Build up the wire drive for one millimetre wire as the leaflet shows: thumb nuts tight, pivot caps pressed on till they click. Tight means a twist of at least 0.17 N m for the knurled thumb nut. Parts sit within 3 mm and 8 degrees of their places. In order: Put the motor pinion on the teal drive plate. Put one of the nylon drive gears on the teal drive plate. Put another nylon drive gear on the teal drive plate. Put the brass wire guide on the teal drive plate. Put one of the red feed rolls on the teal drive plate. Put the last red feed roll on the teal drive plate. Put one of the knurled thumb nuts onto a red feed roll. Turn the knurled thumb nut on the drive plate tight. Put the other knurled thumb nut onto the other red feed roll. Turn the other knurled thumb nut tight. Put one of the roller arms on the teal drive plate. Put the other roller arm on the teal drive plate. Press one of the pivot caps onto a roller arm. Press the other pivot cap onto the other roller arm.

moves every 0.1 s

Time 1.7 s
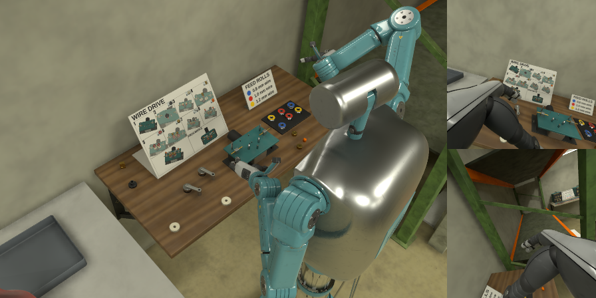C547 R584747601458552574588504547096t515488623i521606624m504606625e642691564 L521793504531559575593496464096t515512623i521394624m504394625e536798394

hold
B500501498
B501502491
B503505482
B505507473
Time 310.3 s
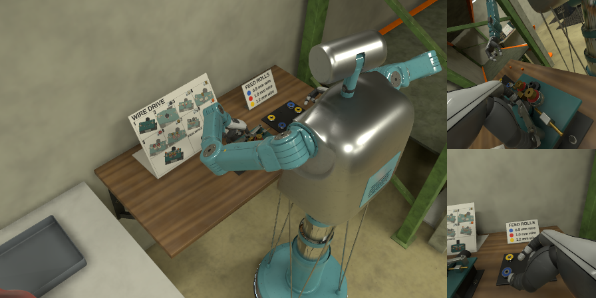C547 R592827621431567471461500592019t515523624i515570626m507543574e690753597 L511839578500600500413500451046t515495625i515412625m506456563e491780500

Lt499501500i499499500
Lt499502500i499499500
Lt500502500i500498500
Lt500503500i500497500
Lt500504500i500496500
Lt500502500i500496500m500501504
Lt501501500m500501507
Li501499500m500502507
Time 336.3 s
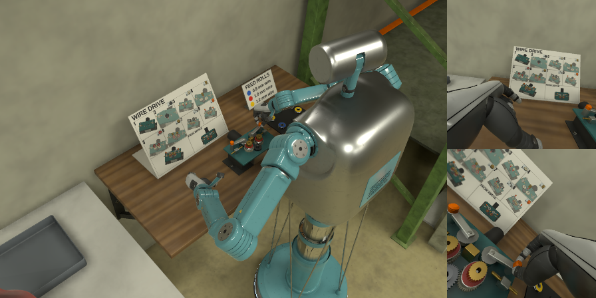C547 R537837602500600500434500575001t514537623i516560625m507545563e624787605 L478827515534567566589500454054t515500625i515406625m506457574e505764411

R500506500
R501507500
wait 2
R501504500t506529486
R501501500
R501500500e499496503
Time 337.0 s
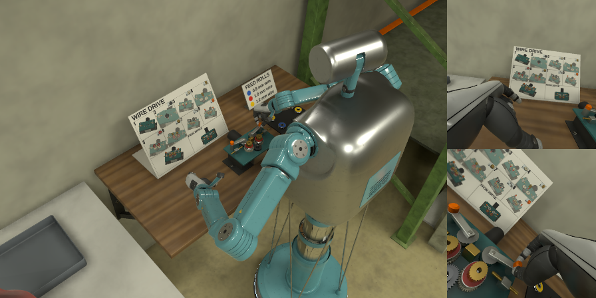C547 R537837602500600500434500575001t514537623i516560625m507545563e624787605 L478827515534567566589500454054t515500625i515406625m506457574e505764411

R501498500e499496504
hold
hold
hold
R500500500
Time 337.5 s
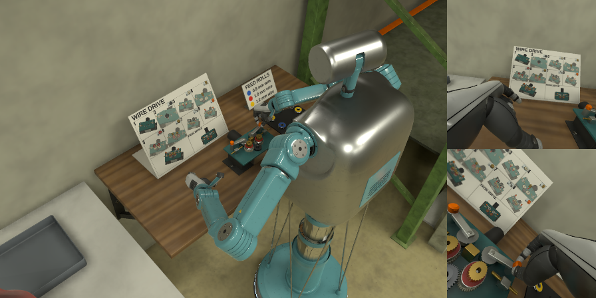C547 R537837602500600500434500575001t515537623i516560625m507545563e624786606 L477827515534567566589500454054t515500625i515406625m506457574e505764411

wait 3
Rt505525489i504474489
Rt502511496i501489496
Rt500499500i499500500
Ri499501500
Rt500499500i500501500
Rt500499500i500502500
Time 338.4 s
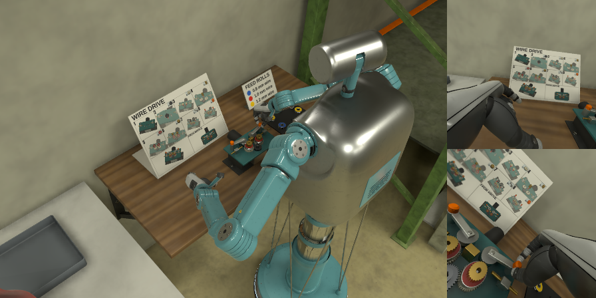C547 R537837602500600500434500575005t515534624i516562625m507545563e624786606 L477827515534567566589500454054t515500625i515406625m506457574e505764411

Rt500496500i500504500
hold
Rt500495500m500500502
Ri500500499m500499506
Ri500499500m500498507
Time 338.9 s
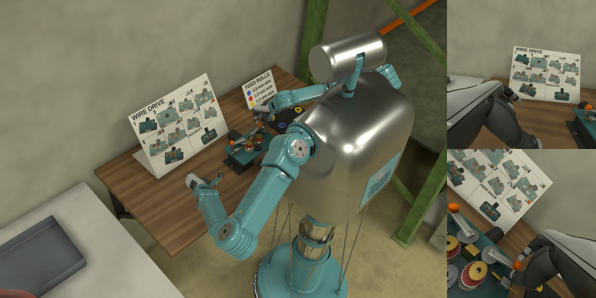C547 R537837602500600500434500575012t514529624i516566625m507544566e624786606 L478827515534567566589500454054t515500625i515406625m506457574e505764411

Rt501499501i499500500m500499507
Rt501499501m500498504
Rm500499503
Rm499500502
hold
R502496500t500496500i500504500m500501501
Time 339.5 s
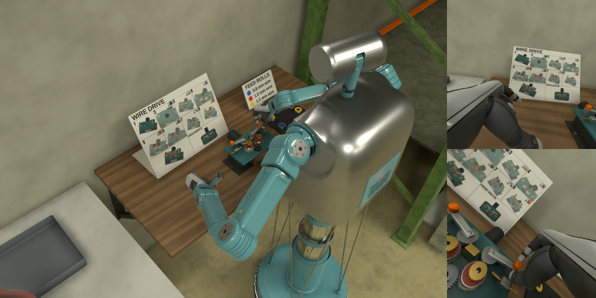C547 R537837602500600500434500575012t515527625i515566625m506542573e624786606 L478827515534567566589500454054t515500625i515406625m506457574e505764411

R507486502498501502500t500490500i500510500m500501502
R516480506496502505500t500485500i500515500
R530486511493505509500t500484500i500516500
R540494513490506512500
R542498514489507514500i500505500
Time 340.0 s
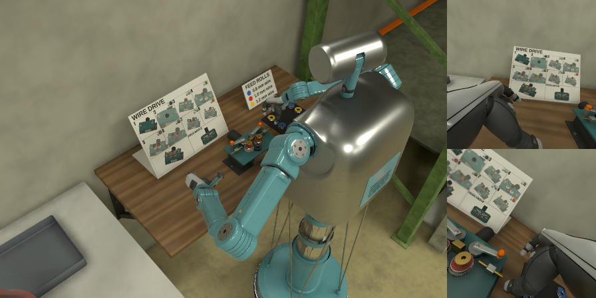C547 R550831607486598489439500579040t515509625i515585625m506543574e640783609 L478827515534567566589500454054t515500625i515406625m506457574e505764411

R540498513489507515500
R537498512490507515500e557475497
R536498511491507515500
R536498511491507516500
R537498512491507516500
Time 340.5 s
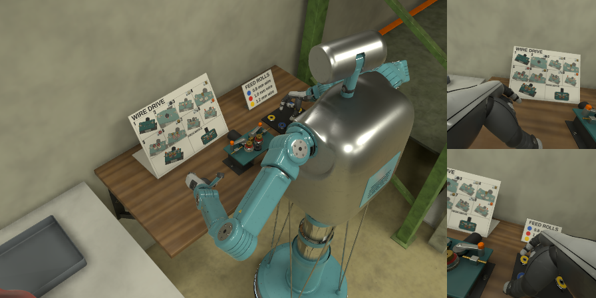C547 R568829613458587475450500587042t515508625i515585625m506543574e670771607 L478827515534567566589500454054t515500625i515406625m506457574e505764411

R538497512491508516500
R536497511493507515500
R531497509494505512500
R527498508495504510500
R525498507496504509500e515485490
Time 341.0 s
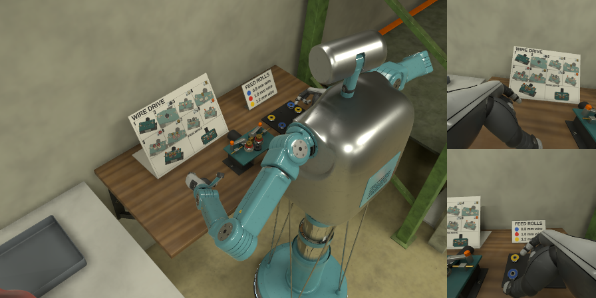C547 R584827618437572472459500591042t515508625i515585625m506543574e685757601 L478827515534567566589500454054t515500625i515406625m506457574e505764411

R524499506497503507500e514488489
R523499506497502505500e514493486
R517499505e511497488
R509500502e506498494
Re501501498
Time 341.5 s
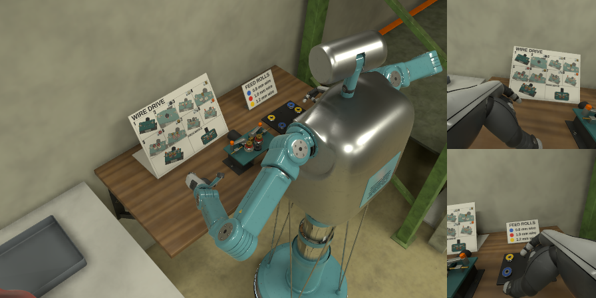C547 R592826621432567471461501592042t515508625i515585625m506543574e691753596 L478827515534567566589500454054t515500625i515406625m506457574e505764411

hold
hold
hold
hold
hold
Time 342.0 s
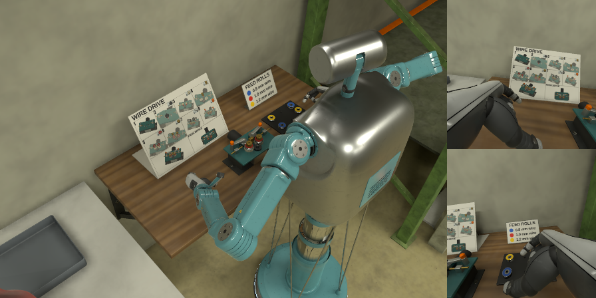C547 R592826621432567471461501592042t515508625i515585625m506543574e691753596 L478827515534567566589500454054t515500625i515406625m506457574e505764411

hold
hold
hold
